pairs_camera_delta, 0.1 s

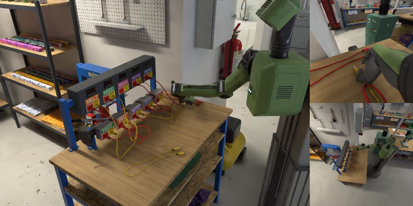R 209 -3 1755, -11 51 85, 98 -9 18, 11, tips 17 29 106, 18 66 108, 6 44 74, -10 40 66. Base. Camera 855, -3 -88 -47

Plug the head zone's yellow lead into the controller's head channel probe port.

position x=+0 y=+0 z=+1 rotation rx=+0.0 ry=+0.7 rz=+0.4 grip=+1 thumb thumb_x=+0 thumb_y=+0 thumb_z=+0 index index_x=+0 index_y=+0 index_z=+0 middle middle_x=+0 middle_y=+0 middle_z=+0 ring ring_x=+0 ring_y=+0 ring_z=+0 | base forward=+0 left=+0 turn_left=+0.0
